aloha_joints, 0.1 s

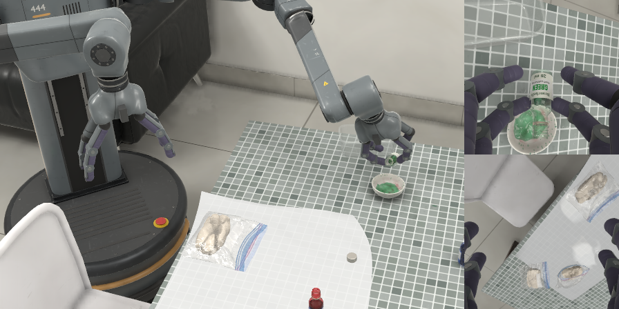R joints 106 19 -90 82 104 -97 -26, 670 17 358, 0 0 -100, 0 100 0, 151, tips 22 -87 176, 22 87 176, -22 87 176, -22 -87 176. L joints 81 70 -103 76 67 -82 -111, 596 716 79, -14 44 -89, 58 76 28, 45, tips 22 32 176, 22 -32 176, -22 -22 174, -22 22 174. Torso joints 408. Camera 1962 -199 1325, -75 26 -61, 37 93 -6
[1.420, 1.219, -1.793, 1.334, 1.170, -1.427, -1.939, 0.30, 0.022, 0.032, 0.176, 0.022, -0.032, 0.176, -0.022, -0.022, 0.174, -0.022, 0.022, 0.174, 1.850, 0.332, -1.568, 1.440, 1.822, -1.698, -0.447, 1.00, 0.022, -0.087, 0.176, 0.022, 0.087, 0.176, -0.022, 0.087, 0.176, -0.022, -0.087, 0.176, 0.408]

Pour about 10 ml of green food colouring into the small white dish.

[1.436, 1.348, -1.730, 1.481, 1.240, -1.352, -1.887, 0.30, 0.022, 0.032, 0.176, 0.022, -0.033, 0.176, -0.022, -0.007, 0.168, -0.022, 0.007, 0.168, 1.850, 0.332, -1.568, 1.440, 1.822, -1.698, -0.446, 1.00, 0.022, -0.087, 0.176, 0.022, 0.087, 0.176, -0.022, 0.087, 0.176, -0.022, -0.087, 0.176, 0.408]
